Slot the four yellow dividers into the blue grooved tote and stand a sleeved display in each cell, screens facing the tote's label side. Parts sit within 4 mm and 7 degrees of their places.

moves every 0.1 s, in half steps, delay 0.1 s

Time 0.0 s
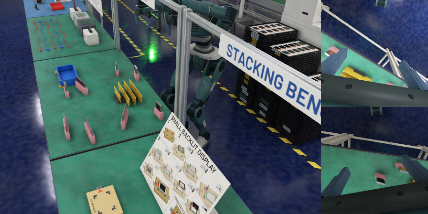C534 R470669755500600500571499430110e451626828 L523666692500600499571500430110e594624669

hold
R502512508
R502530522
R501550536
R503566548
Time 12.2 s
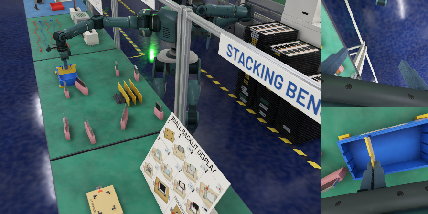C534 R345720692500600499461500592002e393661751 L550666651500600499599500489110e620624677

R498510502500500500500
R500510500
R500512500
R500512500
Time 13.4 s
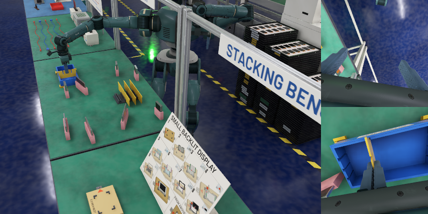C534 R345727692500600499461500592002e393661750 L550666651500600499599500489110e620624677

R500510500
R500512500
R500512500
R500510500
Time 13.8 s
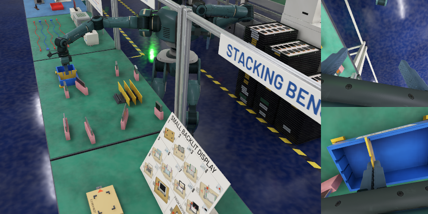C534 R345730692500600499461500592002e393661749 L550666651500600499599500489110e620624677

R500510500
R500508500500500500510
R500504500
hold
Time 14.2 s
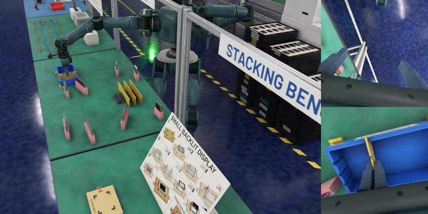C534 R345731692500600500461500592012e393661749 L550666651500600499599500489110e620624677

hold
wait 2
R500476500
R502452498
R513442491500494500500
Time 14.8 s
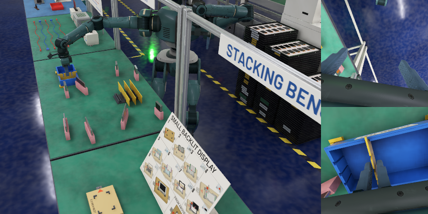C534 R345728692500600499461500592012e393661750 L550666651500600499599500489110e620624677

R529444480500486500524
R552460465500478500500
R572480451500470500500
R581492445500466500500
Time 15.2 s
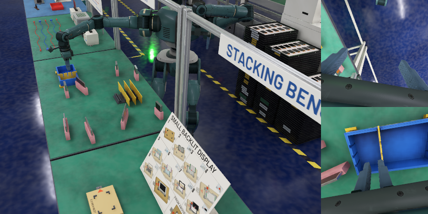C534 R354718686500600499449501586025e393661751 L550666651500600499599500489110e620624677

R581498445500464500500
R583500445500464500500
R583500445500464500500
R583500445500464500500
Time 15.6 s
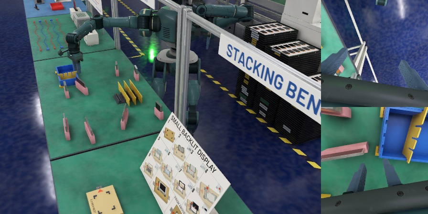C534 R372717674499600499427500569036e393659747 L550666651500600499599500489110e620624677

R582500443500464500500e504480458
R582500443500464498500e507474452
R583498445500464498500e508478445
R583498445500464500500
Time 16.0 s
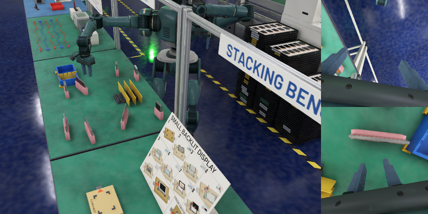C534 R391717661499600499411500546036e394655736 L550666651500600499599500489110e620624677

R583500445500464500500
R583500445500464498500
R583500445500464498500
R582500443500464500500
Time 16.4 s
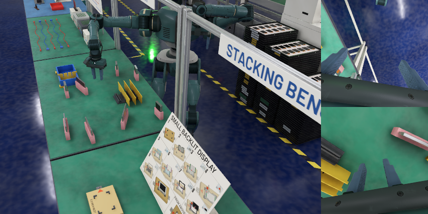C534 R410717649500600500402500519036e398652722 L550666651500600499599500489110e620624677

R582498443498464500500
R581500445500464500500e536484434
R581500445500466500500
R582498443500466500500
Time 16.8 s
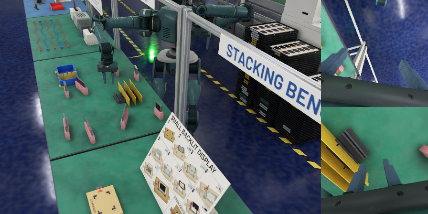C534 R428717637499600500400499492036e406649706 L550666651500600499599500489110e620624677

R581500445500464500500
R575502448498466498500
R566506454500472498500
R543514469500482500500
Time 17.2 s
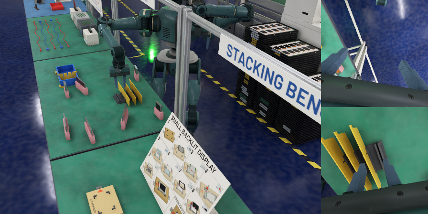C534 R446718625500600499406500466036e417649693 L550666651500600499599500489110e620624677

R522522486500490500500
R507516495
hold
R500500500498500500500
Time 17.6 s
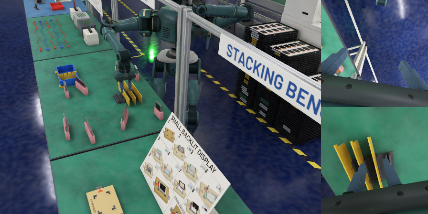C534 R451721622500600500408500460036e420651690 L550666651500600499599500489110e620624677

hold
hold
R495506515500500500493
R488514533
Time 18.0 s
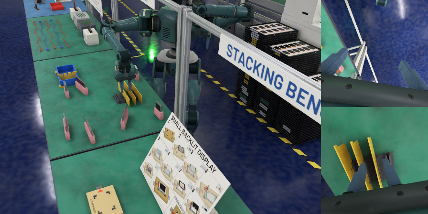C534 R451721622500600499409499460035e418651691 L550666651500600499599500489110e620624677

R482520542
R483524546500500500487
R485528540e475504527
R489530529e483502520
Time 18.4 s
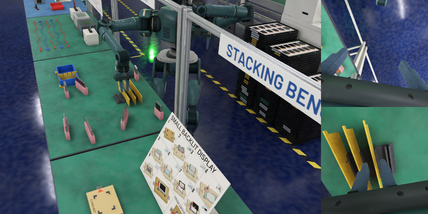C534 R447726632500600499409499460016e412652698 L550666651500600499599500489110e620624677

R492526520
R495522515
R498514509
R498504502
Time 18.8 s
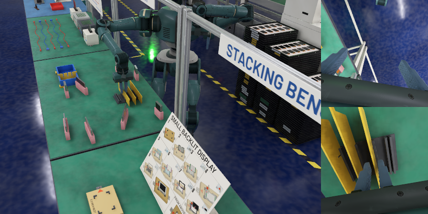C534 R445731636499600499409499460016e410653700 L550666651500600499599500489110e620624677

hold
R500500500500500500484
R500500500
hold
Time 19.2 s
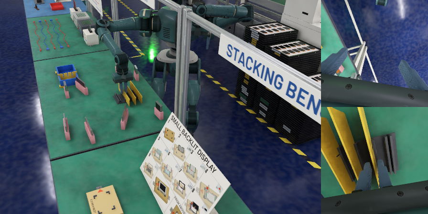C534 R445732636500600499409499460005e410653700 L550666651500600499599500489110e620624677

hold
hold
hold
R500476500
R500450500
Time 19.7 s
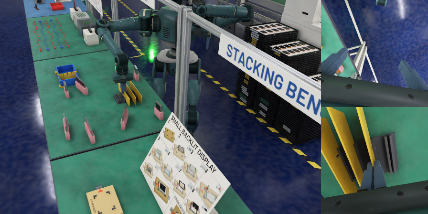C534 R445731636499600499408499460002e410653700 L550666651500600499599500489110e620624677

R496432503
R485424509
R461430520
R440444534
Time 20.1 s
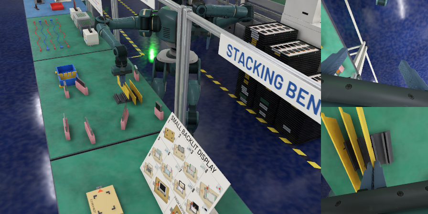C534 R443716637500600499409499460002e407648706 L550666651500600499599500489110e620624677

R425466543
R416482549
R410494550e467510572
R410498550e473514569
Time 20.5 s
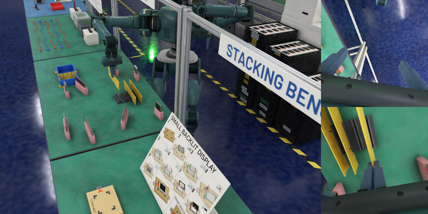C534 R425709647500600499408499460002e399649721 L550666651500600499599500489110e620624677

R410500550e477518568
R410502550500502500500e482520563
R412502550
R410500552
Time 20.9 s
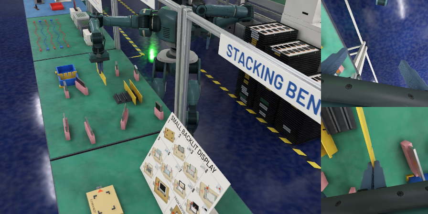C534 R405709658500600499408500460002e394654736 L550666651500600499599500489110e620624677

R410500552502500500500
R410500550
R410500550
R410502550
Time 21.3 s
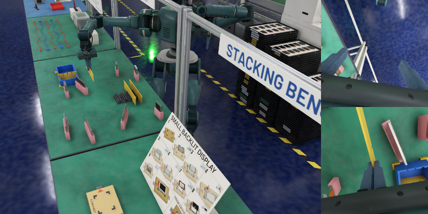C534 R384709670501600499408500460002e393658747 L550666651500600499599500489110e620624677

R410500550
R412500550
R412502550
R410502550
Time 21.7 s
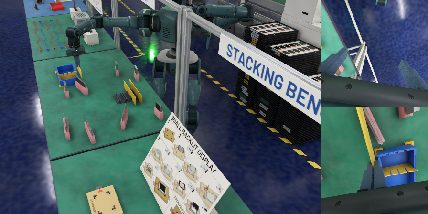C534 R364709681501600499408500460002e393660752 L550666651500600499599500489110e620624677

R410500550500502500500
R412502550
R417512545
R430524538
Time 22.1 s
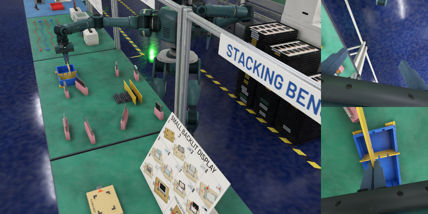C534 R344710692501600499408501461002e393660750 L550666651500600499599500489110e620624677

R456532523
R480534510
R494522501
hold
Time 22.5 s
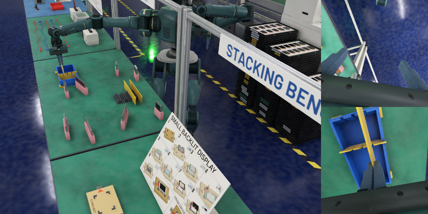C534 R336716697500600500408500461002e393660747 L550666651500600499599500489110e620624677

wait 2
R500500500
R500502500
R500506500
R500510500
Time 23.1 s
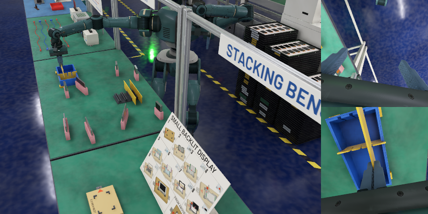C534 R336717697500600499408500461002e393660747 L550666651500600499599500489110e620624677

R502512500
R500510500
R500510500
R500510500
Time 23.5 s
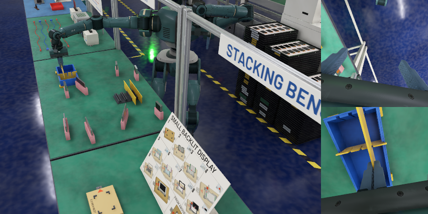C534 R336719697500600499408500461002e393660747 L550666651500600499599500489110e620624677

R500510500
R500512500
R500512500
R500510500
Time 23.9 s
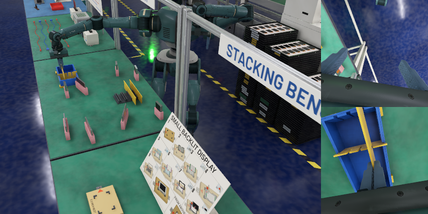C534 R336722697500600499408500461002e393661747 L550666651500600499599500489110e620624677

R500510500
R500510500
R500510500
R500510500
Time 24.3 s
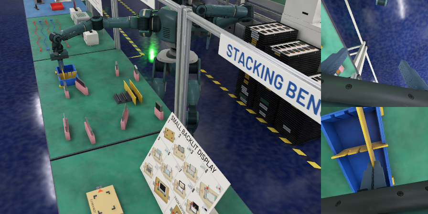C534 R336724697500600499408500461002e393661746 L550666651500600499599500489110e620624677

R500512500
R500512500
R500510500
R500510500
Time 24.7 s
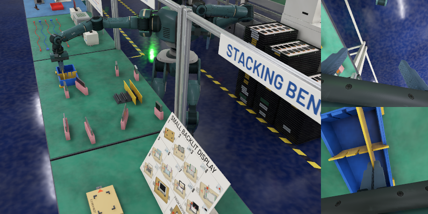C534 R336727697500600499408500461002e393661746 L550666651500600499599500489110e620624677

R500510500
R500510500
R500510500
R500512500
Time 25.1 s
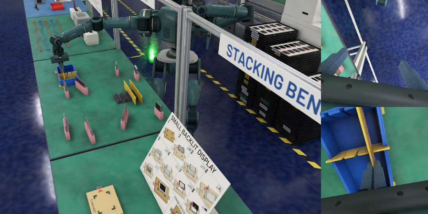C534 R336729697500600499408500461002e393661745 L550666651500600499599500489110e620624677

R500512500
R500510500500500500510
hold
hold
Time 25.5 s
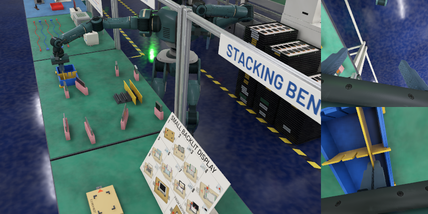C534 R336732697500600500408500461007e393662745 L550666651500600499599500489110e620624677

hold
hold
hold
R500476500
